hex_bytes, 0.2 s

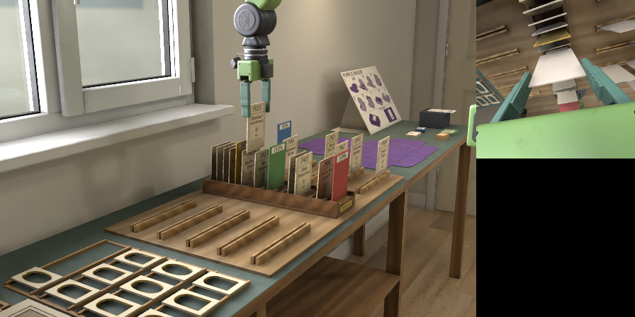R 46 237 1489, 0 100 0, 56 0 83, 89. Camera 489, 0 24 97, 100 2 0

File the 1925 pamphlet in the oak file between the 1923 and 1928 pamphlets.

803800A4380080080029D
